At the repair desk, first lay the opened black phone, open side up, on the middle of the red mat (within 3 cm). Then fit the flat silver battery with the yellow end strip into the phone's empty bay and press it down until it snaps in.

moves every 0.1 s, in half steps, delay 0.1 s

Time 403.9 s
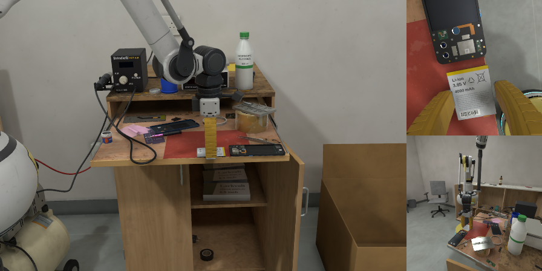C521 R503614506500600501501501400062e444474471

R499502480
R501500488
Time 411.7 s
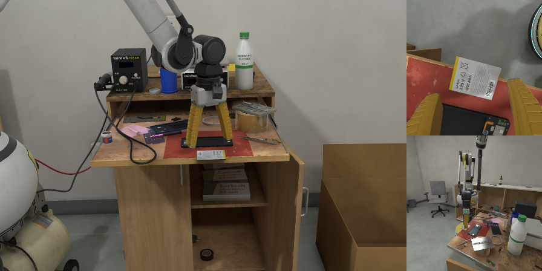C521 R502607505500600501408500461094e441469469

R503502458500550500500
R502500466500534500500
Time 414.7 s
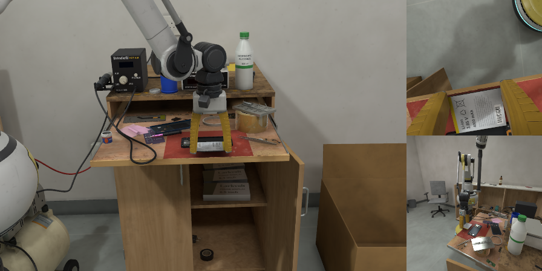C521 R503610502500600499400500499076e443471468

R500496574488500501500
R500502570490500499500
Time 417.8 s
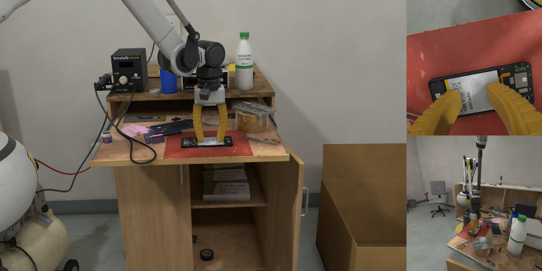C521 R503613526500600500400500498039e441480480

hold
R502500500500500502540
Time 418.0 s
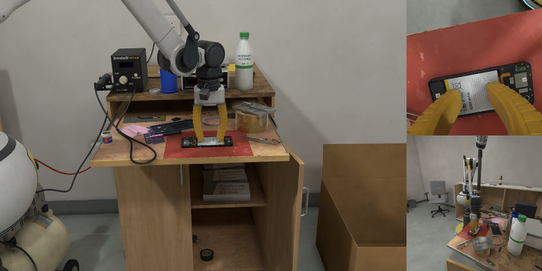C521 R503613526500600500400500498038e441480480

R502480500500500502540
R500446500500500500540
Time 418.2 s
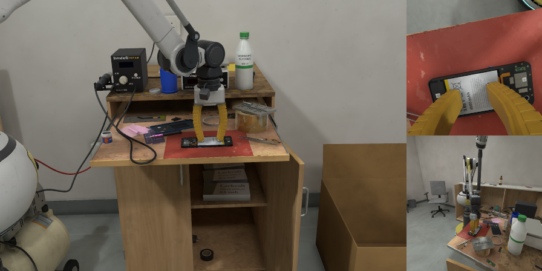C521 R503613527500600500400500498036e441479480

R498414500500500500540
R498408500500500500540
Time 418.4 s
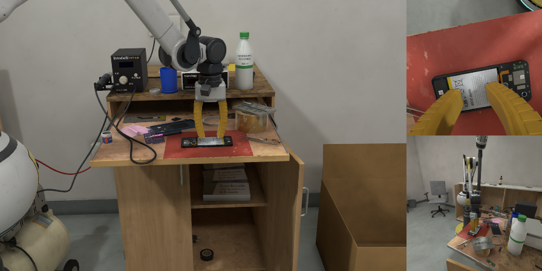C521 R503608527500600500400500498037e439476479

R500418500500500500540
R500434500
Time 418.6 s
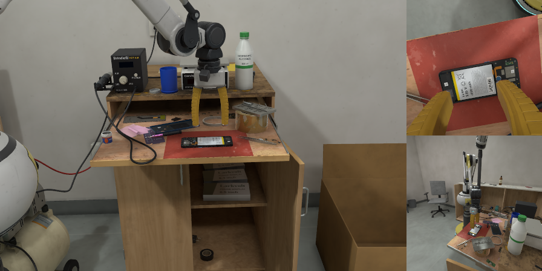C521 R503600527500600500400500498067e436469477

R500452500
R500476500
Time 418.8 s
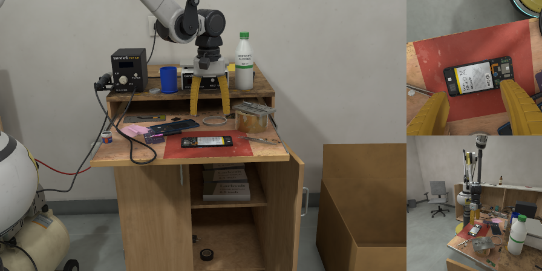C521 R503591527500600500400500498081e434465475

hold
hold
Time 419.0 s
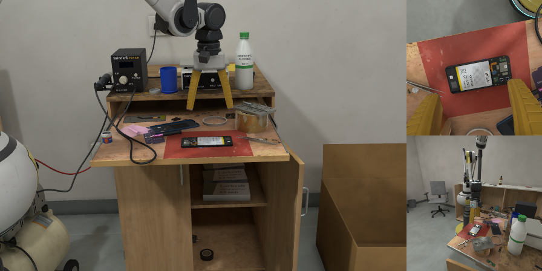C521 R503588527500600500400500498095e433463474

hold
hold
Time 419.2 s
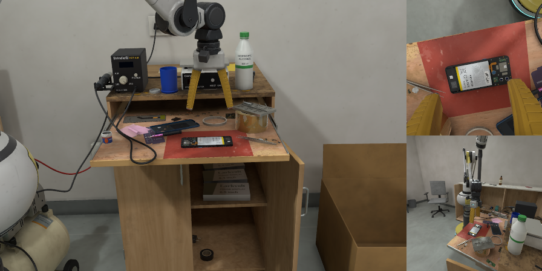C521 R503587527500600500400500498095e433463474

hold
hold
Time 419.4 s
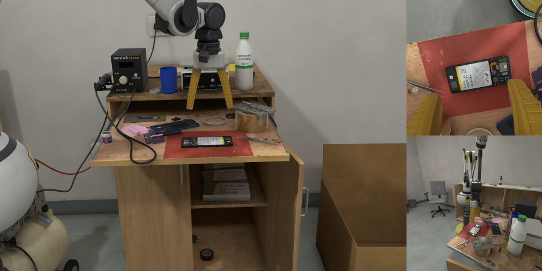C521 R503588527500600500400500498095e433463474

hold
hold
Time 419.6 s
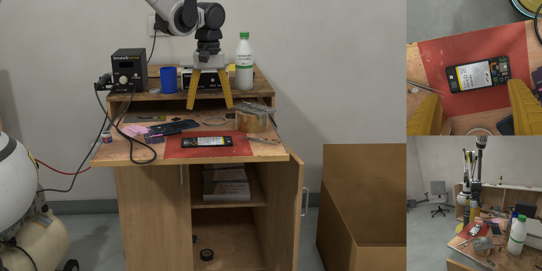C521 R503588527500600500400500498095e433463474

hold
hold
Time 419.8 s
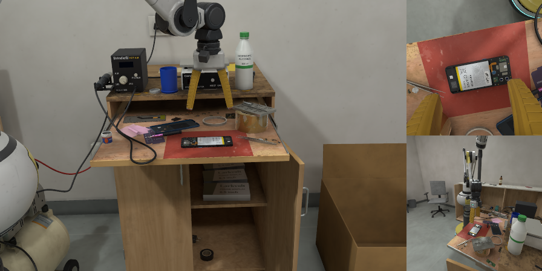C521 R503588527500600500400500498095e433463474

done
